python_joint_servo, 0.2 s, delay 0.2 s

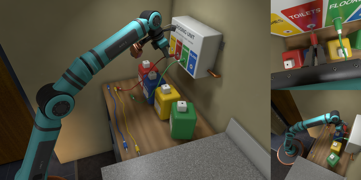R joints -7 25 47 -10 82 -158, 957 78 1165, 44 -12 -89, -26 -97 0, 9. Camera 340 -596 1630, 41 67 -61, 84 -53 -2
arm.servo_j([-0.129, 0.435, 0.827, -0.175, 1.434, -2.764])
arm.gripper.move(0.009)

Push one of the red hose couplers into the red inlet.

arm.servo_j([-0.121, 0.472, 0.778, -0.179, 1.425, -2.771])
arm.gripper.move(0.000)
